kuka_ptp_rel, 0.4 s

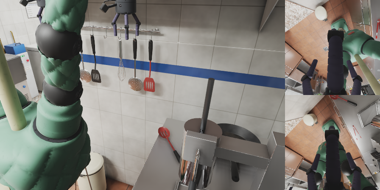R joints -9 -15 15 99 -20 86 14, 358 -256 595, -2 0 -100, -6 -100 0, 93. L joints -34 -5 2 109 -17 86 36, 328 105 612, 0 0 -100, 0 -100 0, 102. Torso joints 479. Camera -406 -622 762, 83 32 -47, 36 -93 0

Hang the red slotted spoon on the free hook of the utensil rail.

R: PTP_REL {A1 12.96, A2 0.16, A3 3.90, A4 4.24, A5 -1.10, A6 -10.93, A7 -4.10}
R: GRIP(87.6)
L: PTP_REL {A1 9.46, A2 -5.18, A3 -1.17, A4 2.23, A5 -1.54, A6 1.13, A7 -10.06}
